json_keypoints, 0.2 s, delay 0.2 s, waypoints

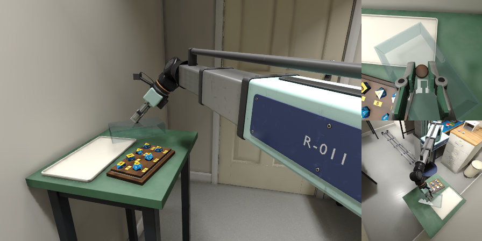R 631 -585 111, 67 11 -73, 14 -99 -2, 21. Base. Camera 274 89 337, 26 -92 -31, -96 -26 -2
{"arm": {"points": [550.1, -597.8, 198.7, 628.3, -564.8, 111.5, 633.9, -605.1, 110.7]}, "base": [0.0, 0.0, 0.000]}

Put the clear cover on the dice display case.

{"arm": {"points": [515.7, -555.8, 197.4, 567.7, -488.5, 111.2, 588.1, -513.8, 109.9]}, "base": [-0.1, 0.0, 0.000]}
